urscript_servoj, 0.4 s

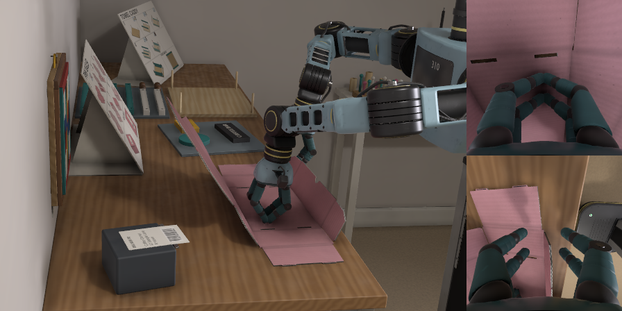R joints 83 65 -98 136 -116 77 72, 383 -195 48, 24 1 -97, -97 -4 -24, 49, tips 18 -33 131, 19 32 131, -19 33 131, -19 -33 131. L joints 92 25 -109 93 -96 69 69, 492 73 15, 11 0 -99, 99 -1 11, 0, tips 18 4 129, 19 -6 127, -19 -5 127, -19 4 128. Torso joints 666. Base. Camera 814 1454 661, -16 -93 -34, -99 15 6
servoj([1.4409, 1.1345, -1.7158, 2.3703, -2.0331, 1.3495, 1.2609]) # right
rq_move(143) # right
set_thumb([0.018, -0.033, 0.131]) # right
set_index([0.019, 0.032, 0.131]) # right
set_middle([-0.019, 0.033, 0.131]) # right
set_ring([-0.019, -0.033, 0.131]) # right
servoj([1.5971, 0.4384, -1.9077, 1.6195, -1.6727, 1.2043, 1.2080]) # left
rq_move(255) # left
set_thumb([0.018, 0.004, 0.129]) # left
set_index([0.019, -0.006, 0.127]) # left
set_middle([-0.019, -0.005, 0.127]) # left
set_ring([-0.019, 0.004, 0.128]) # left
set_torso([0.666])
set_base([0.000, 0.000, 0.0000])

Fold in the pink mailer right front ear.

servoj([1.4716, 0.9843, -1.6567, 2.1006, -1.8940, 1.3569, 1.0938]) # right
set_middle([-0.019, 0.032, 0.131]) # right
servoj([1.5854, 0.4363, -1.9126, 1.6103, -1.6724, 1.1965, 1.2041]) # left
set_thumb([0.018, -0.017, 0.116]) # left
set_index([0.019, 0.022, 0.109]) # left
set_middle([-0.019, 0.023, 0.108]) # left
set_ring([-0.019, -0.026, 0.106]) # left
set_base([0.000, 0.000, 0.0002])
